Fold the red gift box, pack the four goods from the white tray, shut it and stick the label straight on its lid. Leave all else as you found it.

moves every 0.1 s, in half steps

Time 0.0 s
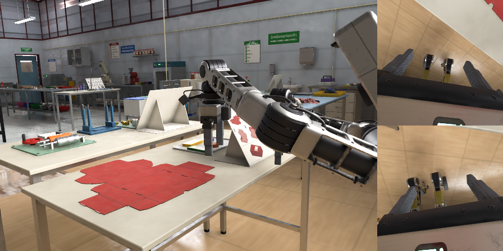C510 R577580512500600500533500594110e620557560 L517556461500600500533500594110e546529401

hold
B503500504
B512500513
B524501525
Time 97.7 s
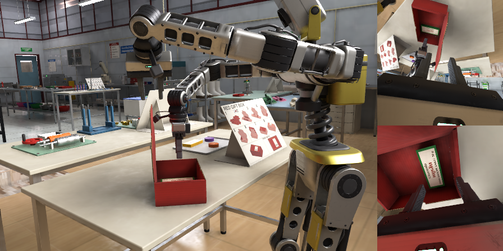C510 R489579537499600500491500600068e525500596 L474518462495582557400500492037e546491424

R505490619500510500500
R500500622503522501500
R492502619504534503500
R483502619502546504500
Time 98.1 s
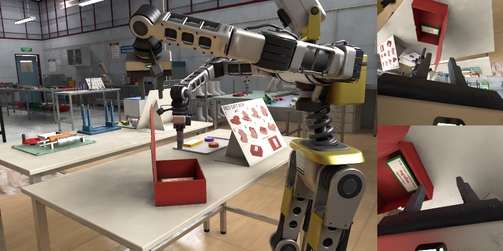C510 R489577563498600501507499600068e533498616 L474517462495582557400500492037e546491424

R478500618503554505500
R474500618505562506500e535494547
R471500617505568506500e531496538
R474500618503570507500e532496536
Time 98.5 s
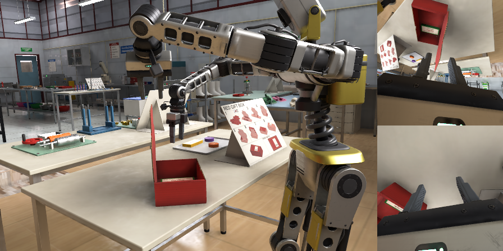C510 R484577590494600505551499586068e541498627 L474517462495582557400500492037e546491424

R481502619503572507500
R487500619504570509500
R495500622503566507503
R504500622503564507500
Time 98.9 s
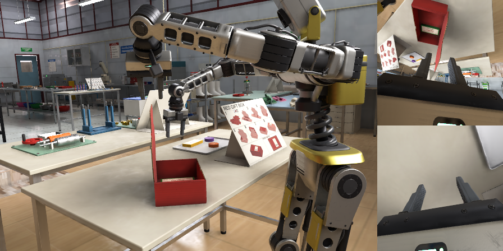C510 R481578616493599511588501548071e549498634 L474517462495582557400500492037e546491424

R512500620503562507500
R519500617503558507500
R526500616503556505500
R532500615504554505500
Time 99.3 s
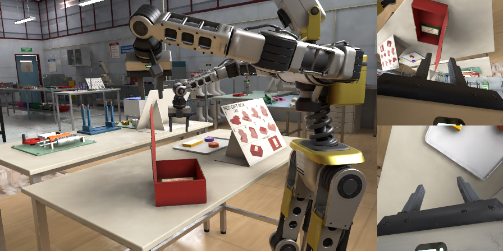C510 R486578643494599516600505504071e557499640 L474517462495582557400500492037e546491424

R536504614504552505500
R537510613503550507500e524502513
R537520611503550507500
R532536602503546505500
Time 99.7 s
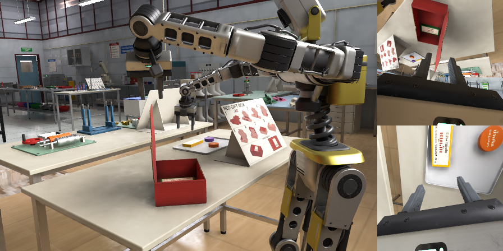C510 R494580667497598520593510465071e562501643 L474517462495582557400500492037e546491424

R530554588502540504500
R517556556502524504500
R507546525503510501500
R501524506
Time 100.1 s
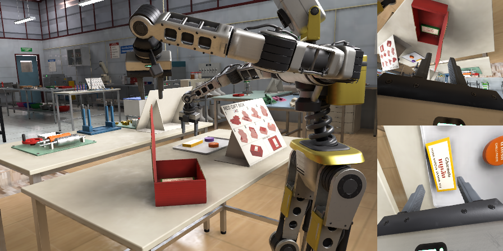C510 R499591681499598521584512447071e558507641 L474517462495582557400500492037e546491424

R500508500
hold
R500500500500500500500
R500500500
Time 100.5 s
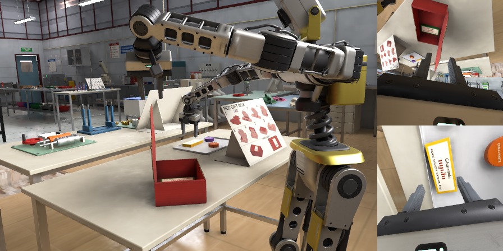C510 R499592681499598522584512447071e558508640 L474517462495582557400500492037e546491424

R499502498
R501516497496500502500
R502534495491500504500
R502548495491500504500
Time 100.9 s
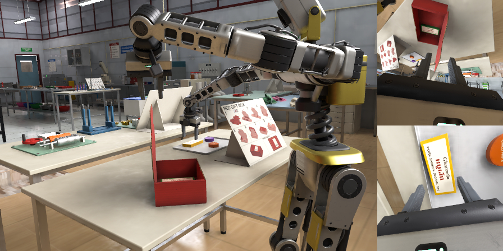C510 R499597680498598517583512446071e557510640 L474517462495582557400500492037e546491424

R500552496493500503500
R498542496495500503500
R499526498
R500512500
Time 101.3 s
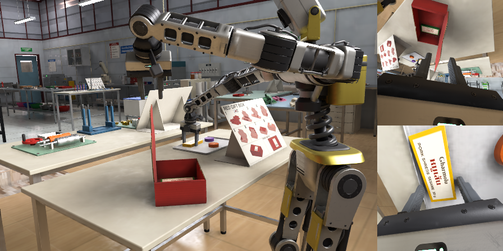C510 R499605679496599514583511446071e554517636 L474517462495582557400500492037e546491424

hold
hold
R500500500500500500478
hold
hold
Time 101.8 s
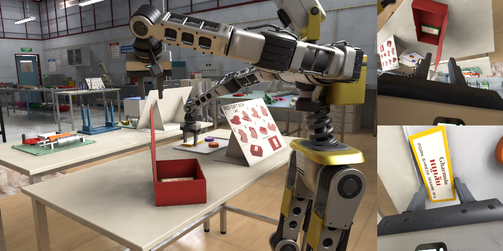C510 R499605679496599514583511446057e554517636 L474517462495582557400500492037e546491424

hold
hold
hold
R500480500500500500490
R500456500
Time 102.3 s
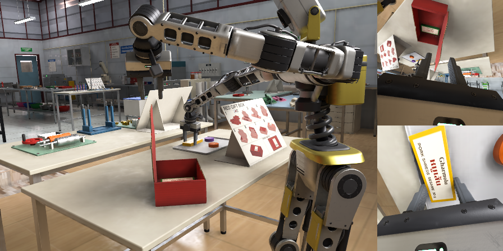C510 R499602679496599515583511446057e555516637 L474517462495582557400500492037e546491424

R501424502
R499402494500498500500
R494406468500486500500
R487424435501472497500
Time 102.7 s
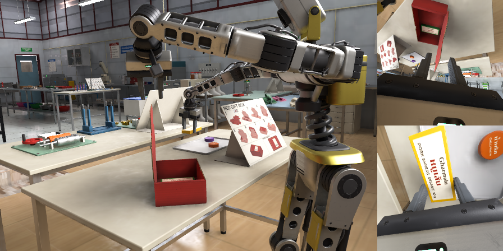C510 R498583675495599515587512452057e563504644 L474517462495582557400500492037e546491424

R481450412501460497500
R476474396501452497500e504482505
R474488388500450496500e489486496
R476494388500450496500e481492493
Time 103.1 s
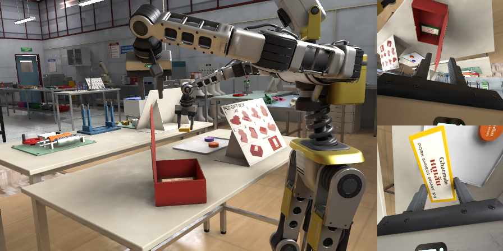C510 R492577652492599513599510486057e565499645 L474517462495582557400500492037e546491424

R478498387503448496500e479496488
R481500385501446497500e473496484
R486500385501444497500e470494483
R489500386501444497500e469496481
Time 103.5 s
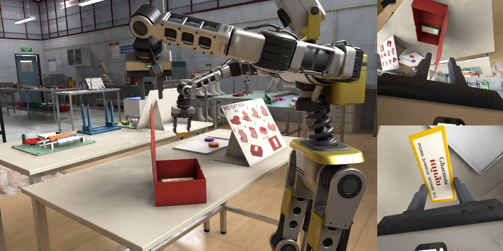C510 R488577627489599511596507528057e560498642 L474517462495582557400500492037e546491424

R495500385501442497500e465494477
R502500386502438495500
R508500386503434496500
R515500385501432497500
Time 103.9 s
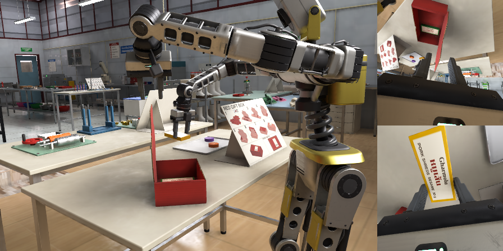C510 R489577601487599507572504570057e552497637 L474517462495582557400500492037e546491424

R523500388500432496500
R525500389502432495500
R524502387503436496500e455496455
R522502386501442497500e454492449
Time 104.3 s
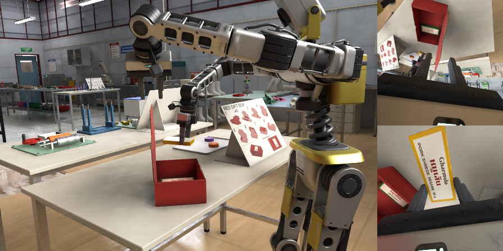C510 R494577576488599503529501596057e543497629 L474517462495582557400500492037e546491424

R518502388501452497500 Le500498500
R512502388501460497500
R506504385499468498500
R505508387499474498500
